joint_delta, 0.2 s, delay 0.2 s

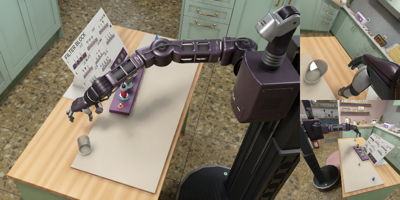R joints 89 13 -109 46 -107 50 -127, 693 -116 128, 0 0 -100, 99 -13 0, 60, tips 12 3 104, 20 76 106, 6 75 105, -9 34 56, -18 33 50. Torso joints 685. Base. Camera 562 749 1168, -11 -67 -74, -99 13 4

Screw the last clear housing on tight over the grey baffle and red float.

R482431517459515474429499t500500500i500500500m500500500r500501499l500500500 B500500500
